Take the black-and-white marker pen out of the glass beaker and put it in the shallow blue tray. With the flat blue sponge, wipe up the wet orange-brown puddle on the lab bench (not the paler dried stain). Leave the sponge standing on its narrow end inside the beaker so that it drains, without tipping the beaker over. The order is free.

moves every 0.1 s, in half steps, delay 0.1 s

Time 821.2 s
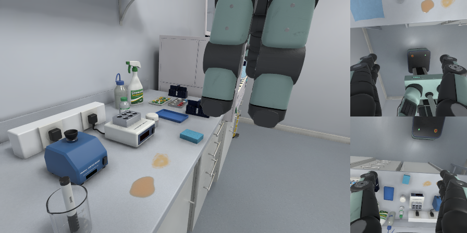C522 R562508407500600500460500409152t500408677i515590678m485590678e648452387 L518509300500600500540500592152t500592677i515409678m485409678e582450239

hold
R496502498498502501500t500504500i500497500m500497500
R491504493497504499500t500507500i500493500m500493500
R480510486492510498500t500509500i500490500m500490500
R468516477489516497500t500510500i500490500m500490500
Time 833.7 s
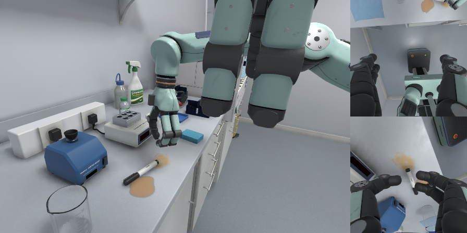C522 R488579381494599491554496416030t500472659i515525660m485526660e581503379 L518509300500600500540500592152t500592677i515409678m485409678e582450239

R483518480508470502500
R481518481507470503500
R484516484507474503500
R487514487507478503500
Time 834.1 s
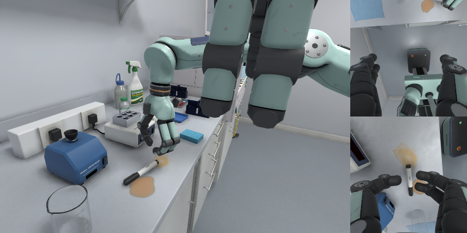C522 R485583377493600495570501428030t500472659i515525660m485526660e578507375 L518509300500600500540500592152t500592677i515409678m485409678e582450239

R491508489504484502500
R493506492501490502500
R495504496501494502500
hold
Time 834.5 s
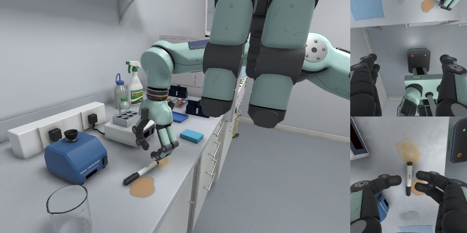C522 R483585375492600497578504438030t500472659i515525660m485526660e577509373 L518509300500600500540500592152t500592677i515409678m485409678e582450239

hold
hold
R500502500
R502512499
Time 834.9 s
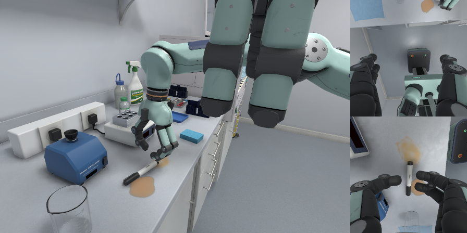C522 R482585375492600497579505439030t500472659i515525660m485526660e577509372 L518509300500600500540500592152t500592677i515409678m485409678e582450239

R502522499
R502534499
R502542499
R500538500
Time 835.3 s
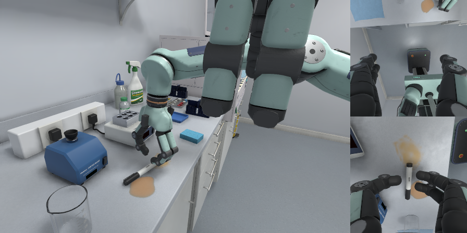C522 R483591375492600497579504439030t500472659i515525660m485526660e576510373 L518509300500600500540500592152t500592677i515409678m485409678e582450239

R501526502t500501500i500498500m500498500
R501520502t500504500i500495500m500495500
R500518500t500505500i500495500m500495500
Ri500495500m500495500
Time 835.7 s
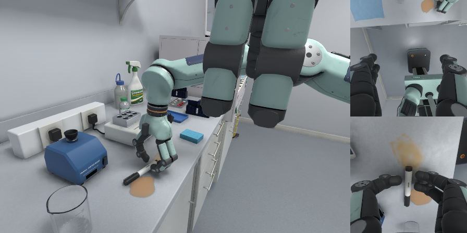C522 R483597375492600497579505439025t500475659i515522660m485523660e576512374 L518509300500600500540500592152t500592677i515409678m485409678e582450239

R500504500t500503500i500495500m500495500
Rt500503500i500495500m500495500
Rt500503500i500495500m500495500
Rt500504500i500495500m500495500
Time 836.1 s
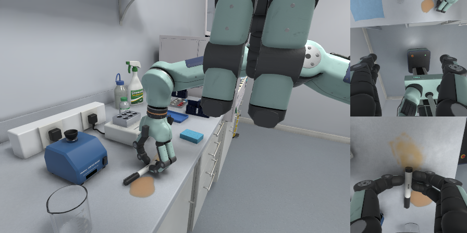C522 R483598375492600497579505439015t500479659i515517660m485517660e576513374 L518509300500600500540500592152t500592677i515409678m485409678e582450239

Rt500504500i500495500m500495500
Rt500504500i500495500m500495500
Rt500501499i500499499m500499499
Rt500503497i500498498m500498498
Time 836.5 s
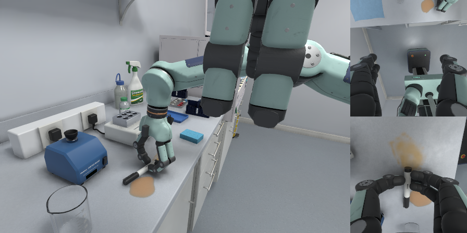C522 R483598375492600497579505439009t500481660i515513661m485513661e576513374 L518509300500600500540500592152t500592677i515409678m485409678e582450239

hold
Rt500504498i500497499m500497499
hold
hold
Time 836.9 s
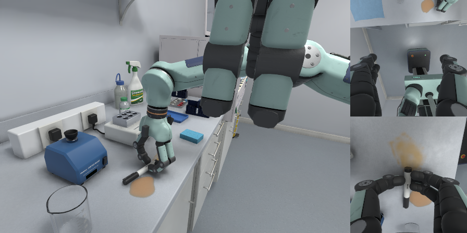C522 R483598375492600497579505439009t500481659i515513660m485513660e576513374 L518509300500600500540500592152t500592677i515409678m485409678e582450239

R500496500
R500492500
R500486500
R500480500
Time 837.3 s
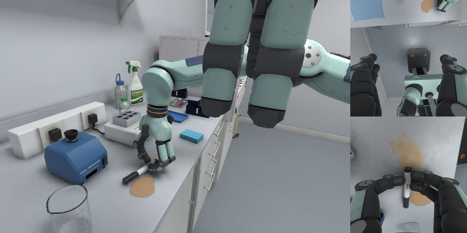C522 R483597375492600497579505439009t500481659i515513661m485513661e576513374 L518509300500600500540500592152t500592677i515409678m485409678e582450239

R501472502
R503462505500502500500
R510454520498510501500
R517450539499516503500
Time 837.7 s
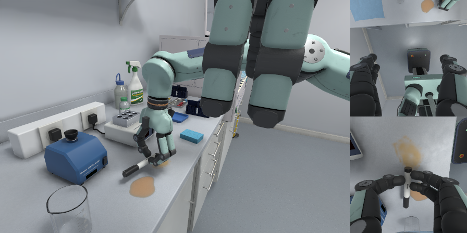C522 R483590376492600497578505438009t500481659i515513661m485513661e577510374 L518509300500600500540500592152t500592677i515409678m485409678e582450239

R527450561499524505500
R533450574497530507500
R534452580495532508500
R532456581496534509500
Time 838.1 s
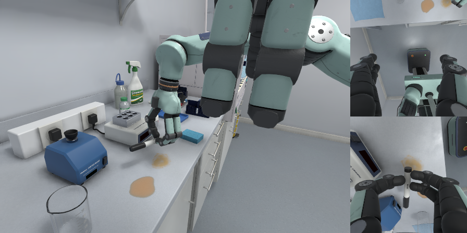C522 R489579389487599498564507424009t500481659i515513661m485513661e584499382 L518509300500600500540500592152t500592677i515409678m485409678e582450239

R530466585498534508500
R527474587497536507500
R524484591497536507500
R522490594498536508500
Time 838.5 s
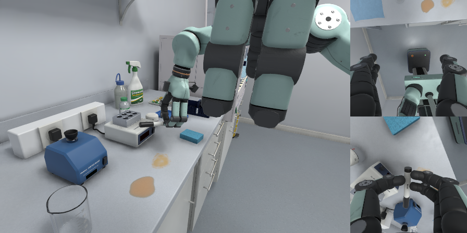C522 R495572408480598500542508410009t500481659i515513661m485513661e594491391 L518509300500600500540500592152t500592677i515409678m485409678e582450239

R522492594497538511500
R521492593497538511500
R521494593496536509500
R520494595498536508500
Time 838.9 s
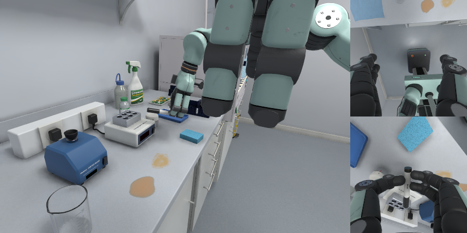C522 R499571428474596504515508401009t500481659i515513661m485513661e601489399 L518509300500600500540500592152t500592677i515409678m485409678e582450239

R519498594498536508500
R515504591498536508500
R514518592498534508500
R509530593498532508500
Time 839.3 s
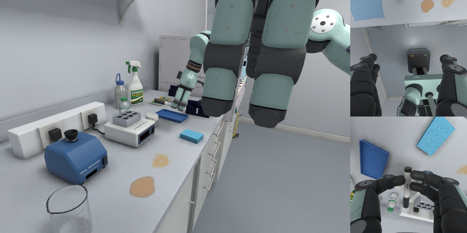C522 R503571448470595509487506401009t500481659i515513661m485513661e604491405 L518509300500600500540500592152t500592677i515409678m485409678e582450239

R509536593498532508500
R508536591499532510500
R505534590499530510500
R507534585500528507500
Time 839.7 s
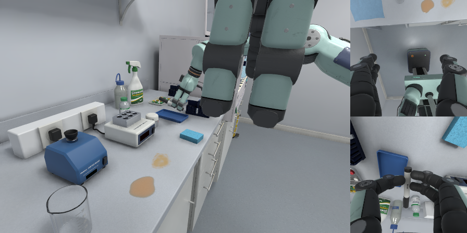C522 R504579468467593515464503407009t500481659i515513661m485513661e603500411 L518509300500600500540500592152t500592677i515409678m485409678e582450239

R504528565499522505500
R501518544500516504500
R502506522
R501502509
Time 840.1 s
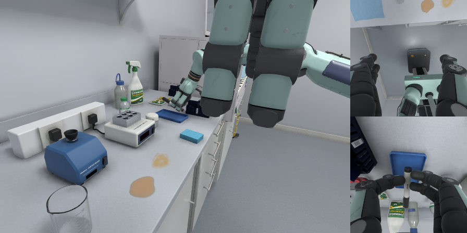C522 R505584481466592519451500413009t500481659i515513661m485513661e600513414 L518509300500600500540500592152t500592677i515409678m485409678e582450239

hold
hold
R499498498500502500500
hold
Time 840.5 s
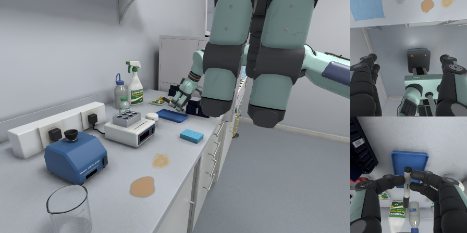C522 R505584481466592520451500413009t500481659i515513661m485513661e600514415 L518509300500600500540500592152t500592677i515409678m485409678e582450239

hold
R505512504
R509524507
R510534508
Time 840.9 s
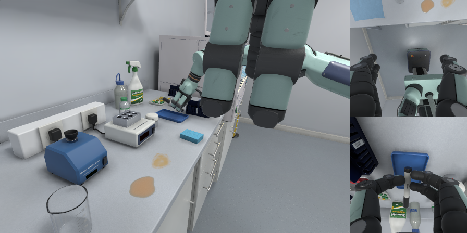C522 R506586482466592520450500414009t500481659i515513661m485513661e600514415 L518509300500600500540500592152t500592677i515409678m485409678e582450239

R509536507
R505534504
R503526501t500503499
R500518500t500501500i500499500m500499500
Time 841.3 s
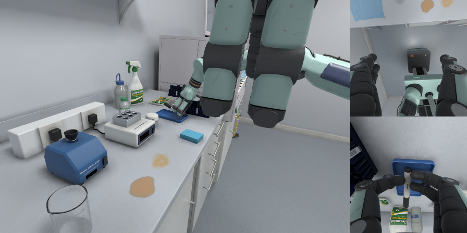C522 R507593483467592520450500413009t500481659i515513661m485513661e601515416 L518509300500600500540500592152t500592677i515409678m485409678e582450239

R500510500t500499500i500501500m500501500
R500506500
Rt500499500i500502500m500502500
Rt500496500i500506500m500506500
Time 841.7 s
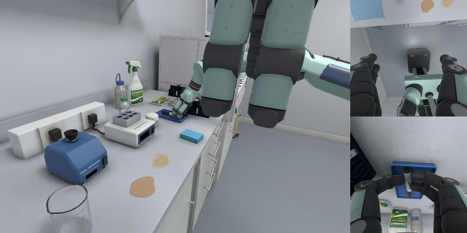C522 R507595483466592520450500413011t500480659i515513661m485514661e601516417 L518509300500600500540500592152t500592677i515409678m485409678e582450239

Rt500494500i500509500m500509500
Rt500493499i500509499m500509499
Rt500496499
R500498500t500499500i500503500m500503500
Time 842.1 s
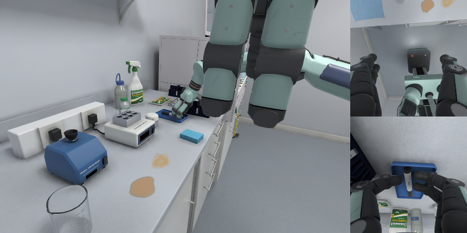C522 R507595483466592520450500413026t500474659i515522660m485522660e601516417 L518509300500600500540500592152t500592677i515409678m485409678e582450239

R500492500
R500478500t500501500
R502462499t500500499i500501500m500501500
R503450493t500496500i500505500m500505500
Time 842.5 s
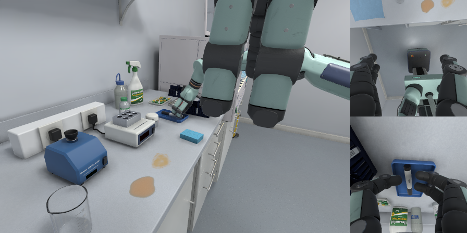C522 R507592483466592520450500413028t500474659i515524660m485524660e601516416 L518509300500600500540500592152t500592677i515409678m485409678e582450239

R502446485t500494500i500506500m500506500
R507444465m500505500
R511444449
R513450448
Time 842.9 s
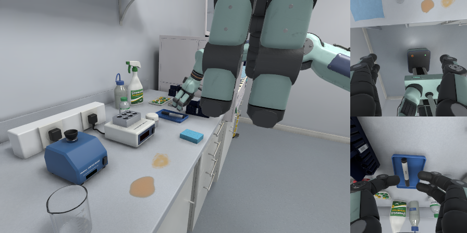C522 R508581478466592520450500414039t500468658i515530660m485530660e603506415 L518509300500600500540500592152t500592677i515409678m485409678e582450239

R511464461
R505482478
R500494493
hold
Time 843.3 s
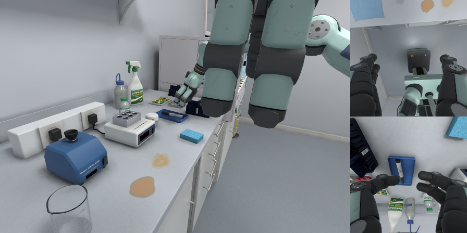C522 R510574471466592520450500414040t500468658i515530660m485530660e608494411 L518509300500600500540500592152t500592677i515409678m485409678e582450239

R500500500
hold
hold
Rt500498502i500503502m500503502
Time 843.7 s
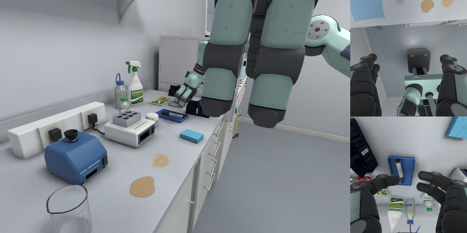C522 R510574471466592520450500413040t500468658i515530660m485530660e608494411 L518509300500600500540500592152t500592677i515409678m485409678e582450239

Rt500490511i500515512m500515512
Rt500465520i500537519m500537519
Rt500452516i500545515m500545515
Rt500459506i500537505m500537505
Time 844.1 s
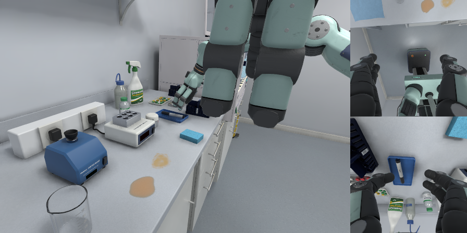C522 R510574471466592520450500413072t500453672i515548674m485549674e608494411 L518509300500600500540500592152t500592677i515409678m485409678e582450239

Rm500519500
Rt500488497i500513498m500512498
Rt500494498
hold
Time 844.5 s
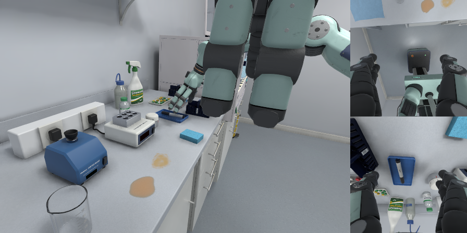C522 R510574471466592520450500413152t500410677i515589678m485588679e608494411 L518509300500600500540500592152t500592677i515409678m485409678e582450239

hold
R503498489499498498500t500506500i500495500m500496500
R509498476497498495500t500510500i500492500m500493500
R515496458495496491500t500511500i500490500m500490500
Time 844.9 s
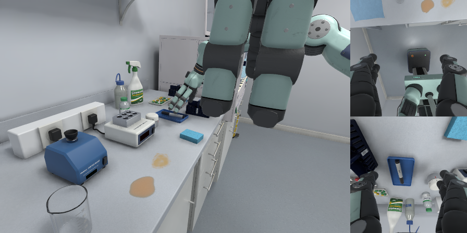C522 R510574469467592519451500413152t500412677i515587678m485587678e608493411 L518509300500600500540500592152t500592677i515409678m485409678e582450239

R521496445496494489500t500510500i500490500m500490500
R523494437493494485500t500508500i500490500m500490500
R525496433492494484500t500506500i500490500m500490500
R525498433493494485500t500505500i500490500m500490500
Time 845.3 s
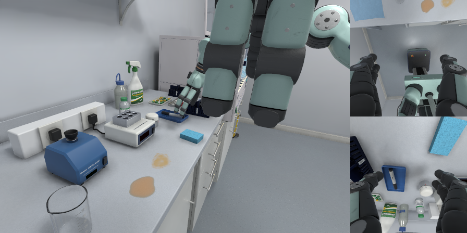C522 R515573457475596514454501411126t500425677i515574678m485574678e609488407 L518509300500600500540500592152t500592677i515409678m485409678e582450239

R525502433493494485500t500505500i500489500m500489500
R524508434493496485500t500507500i500489500m500489500
R522514435492496486500t500507500i500489500m500489500
R523520437493494488500t500508500i500489500m500489500
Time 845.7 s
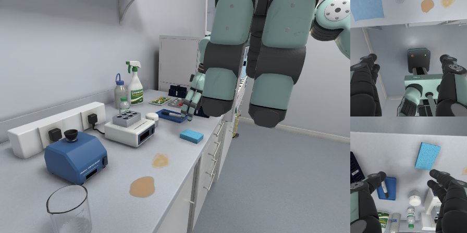C522 R521574443484598509457501410106t500432677i515561678m485560678e610482403 L518509300500600500540500592152t500592677i515409678m485409678e582450239

R524522439494494487500t500508500i500489500m500490500
R524522439494496487500t500508500i500495500m500495500
R520520441494496490500t500509500i500496500m500496500
R516516453495496491500t500509500
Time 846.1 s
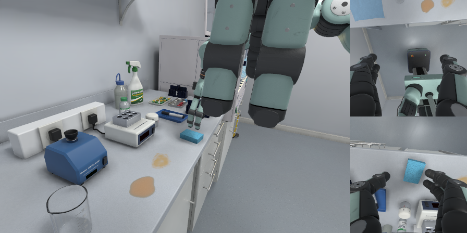C522 R526579430492600505461501408086t500442677i515550678m485550678e610479399 L518509300500600500540500592152t500592677i515409678m485409678e582450239

R514512468496498493500t500499500i500497500m500497500
R506508482t500499500i500499500m500499500
R500502493t500503500
R501500497t500503500i500498500m500498500
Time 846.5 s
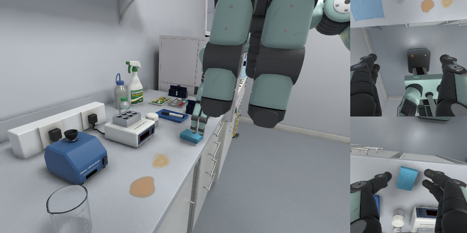C522 R528581424496600502462501407080t500445677i515548678m485548678e610478398 L518509300500600500540500592152t500592677i515409678m485409678e582450239

Rt500505499i500496499m500496499
Rt500501500i500501500m500501500
Rt500501500i500502500m500502500
R500502500
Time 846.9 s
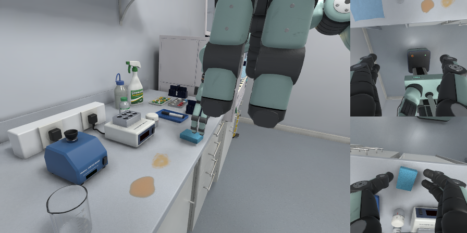C522 R528581423496600502462501407075t500450677i515547678m485547678e610478398 L518509300500600500540500592152t500592677i515409678m485409678e582450239

R500514500
R501528502
R501542502500498500500
R503550501t500502500i500498500m500498500
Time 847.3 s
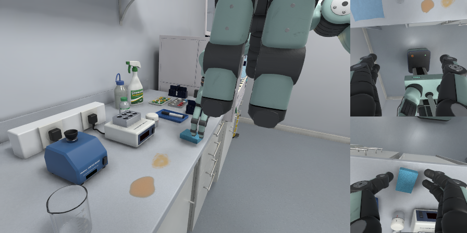C522 R528585424496600502462501407076t500450677i515548678m485548678e609479398 L518509300500600500540500592152t500592677i515409678m485409678e582450239

R500544500t500501500i500499500m500499500
R500534500t500504500i500497500m500497500
R500520500t500501500i500499500m500499500
R500510500t500504500i500496500m500496500
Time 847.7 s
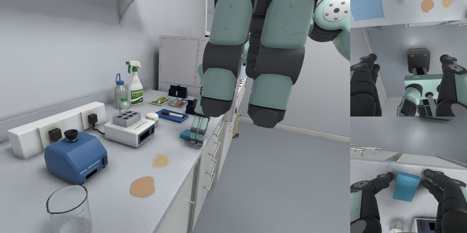C522 R528594424496600502463501407072t500452677i515547678m485546678e607483400 L518509300500600500540500592152t500592677i515409678m485409678e582450239

R500504500t500507500i500493500m500493500
Rt500510500i500490500m500490500
Rt500502500i500498500m500499500
Rt500505499i500496500m500496500
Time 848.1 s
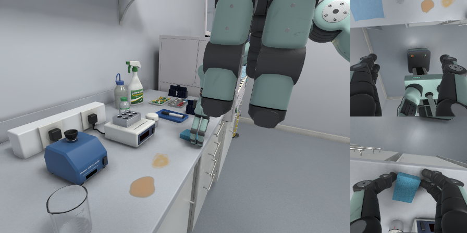C522 R528595424496600502463500407057t500460677i515541678m485539678e606483400 L518509300500600500540500592152t500592677i515409678m485409678e582450239

R500502500502500499500t500509498i500493499m500493499
Rt500511498i500491499m500491499
Rt500509498i500491499m500492498
Rt500508499i500493500m500492499
